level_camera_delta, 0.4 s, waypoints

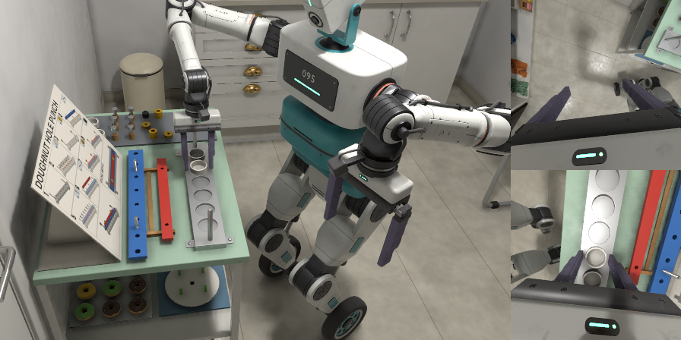R -114 937 1147, 3 99 -17, -98 0 -19, 62. L 227 672 637, 0 100 0, -61 0 79, 128. Base. Camera 972, 4 64 77, 100 -6 0

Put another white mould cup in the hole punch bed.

R494474525502500500500 L500500500 B500500500
